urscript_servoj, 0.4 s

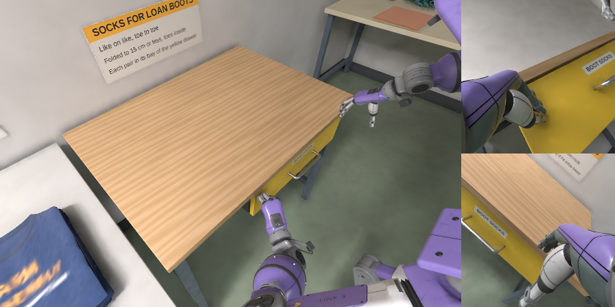R joints 62 96 -52 126 60 -38 36, 429 -348 857, 0 0 -100, 98 19 0, 92, tips 15 -7 125, 21 100 126, 4 100 125, -13 101 122. L joints 77 42 -112 94 -82 -62 141, 491 68 721, 71 -42 -57, -49 29 -82, 0, tips 15 -41 124, 21 -51 126, 4 -50 125, -12 -49 120. Torso joints 373. Base. Camera 246 455 1477, 48 -45 -75, -70 -71 -3
servoj([1.0853, 1.6708, -0.9109, 2.1930, 1.0445, -0.6615, 0.6269]) # right
rq_move(11) # right
set_thumb([0.015, -0.007, 0.125]) # right
set_index([0.021, 0.100, 0.126]) # right
set_middle([0.004, 0.100, 0.125]) # right
set_ring([-0.013, 0.101, 0.122]) # right
servoj([1.3376, 0.7388, -1.9530, 1.6339, -1.4242, -1.0775, 2.4691]) # left
rq_move(255) # left
set_thumb([0.015, -0.041, 0.124]) # left
set_index([0.021, -0.051, 0.126]) # left
set_middle([0.004, -0.050, 0.125]) # left
set_ring([-0.012, -0.049, 0.120]) # left
set_torso([0.373])
set_base([0.000, 0.000, 0.0000])

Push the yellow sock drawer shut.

servoj([1.0855, 1.6688, -0.9102, 2.1913, 1.0455, -0.6627, 0.6253]) # right
rq_move(12) # right
set_index([0.021, 0.100, 0.125]) # right
servoj([1.3432, 0.7371, -1.9478, 1.6311, -1.4138, -1.0628, 2.4717]) # left
set_thumb([0.015, -0.044, 0.123]) # left
set_index([0.021, -0.048, 0.125]) # left
set_middle([0.004, -0.049, 0.125]) # left
set_ring([-0.012, -0.051, 0.122]) # left
